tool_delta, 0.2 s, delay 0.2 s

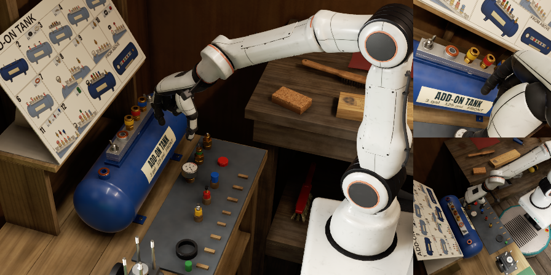R -77 1026 1319, -1 100 -1, -77 0 64, 50, tips 22 18 177, 21 116 178, 9 62 105, -14 57 93, -30 55 84. Base. Camera 1263, 0 63 78, 100 -1 0

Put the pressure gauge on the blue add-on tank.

R467496548500498532492t500506500i500492499m500500499r500500498l500500498 B500500500
